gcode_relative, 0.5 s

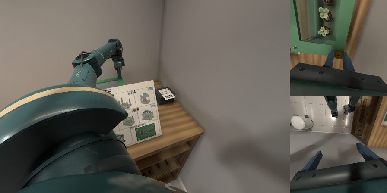R 329 -126 383, 0 0 -100, 0 100 0, 110. L 362 737 168, 0 1 -100, 36 93 1, 26. Base. Head 53 38. Camera 81 68 541, 47 62 -62, 80 -61 0

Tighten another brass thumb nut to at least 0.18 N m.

T2 G91 G1 X0.3 Y1.0 Z-0.2 A-0.4 B0.1 C-56.6 S0.0
